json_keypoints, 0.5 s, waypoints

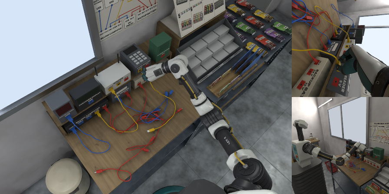R 641 -451 1002, 69 -17 -71, 24 97 0, 2, tips 16 35 124, 16 60 126, 7 45 62, -10 43 56, -22 42 51. Base. Camera 270 150 1967, 26 -44 -86, -82 -57 5
{"arm": {"points": [558.3, -430.0, 1086.4, 637.8, -461.7, 1001.6, 643.3, -440.0, 1001.6], "thumb": [15.8, 34.9, 124.3], "index": [15.5, 59.5, 125.9], "middle": [6.8, 45.2, 62.3], "ring": [-10.4, 43.0, 55.7], "little": [-21.9, 41.9, 50.9]}, "base": [0.0, 0.0, 0.000]}

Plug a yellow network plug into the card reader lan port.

{"arm": {"points": [572.5, -439.9, 1087.4, 652.4, -465.2, 1000.9, 656.4, -445.6, 1001.2], "thumb": [17.6, 47.8, 120.1], "index": [17.3, 45.3, 121.0], "middle": [6.7, 45.3, 62.3], "ring": [-10.7, 43.4, 55.4], "little": [-21.3, 41.1, 51.2]}, "base": [-0.1, -0.1, 0.000]}
